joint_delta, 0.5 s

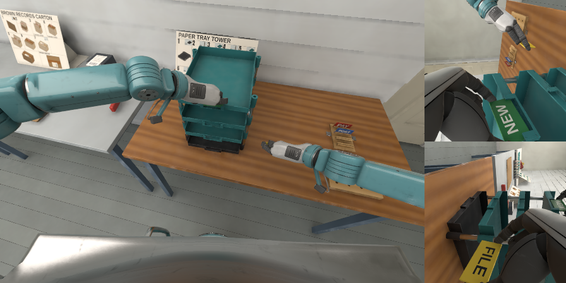R joints 38 66 -73 117 3 -17 3, 445 -214 160, 70 -5 -71, 17 98 10, 44, tips 15 7 124, 15 88 125, 6 44 68. L joints 81 38 -88 110 56 -32 -30, 514 16 312, 69 -15 -71, 17 98 -5, 44, tips 15 -6 124, 15 -87 125, 6 -44 69. Torso joints 389. Base. Camera 113 2 674, 56 2 -83, 3 -100 0

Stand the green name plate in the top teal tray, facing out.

R500500500500500500500485t500505500i500496500m500500500 L505483495502478464512485t500495500i500504500m500500500 B500500500
